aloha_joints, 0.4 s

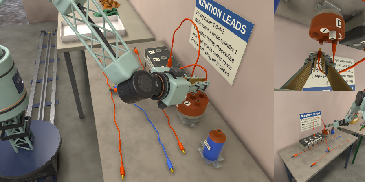R joints 46 57 81 93 58 -134, 960 -557 199, 88 31 -36, -33 94 0, 14. Torso joints 150. Camera 539 -1132 712, 20 74 -64, 97 -26 0
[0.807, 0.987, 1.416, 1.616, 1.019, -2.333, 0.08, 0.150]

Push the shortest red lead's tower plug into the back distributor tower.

[0.807, 0.990, 1.416, 1.615, 1.018, -2.333, 0.00, 0.150]
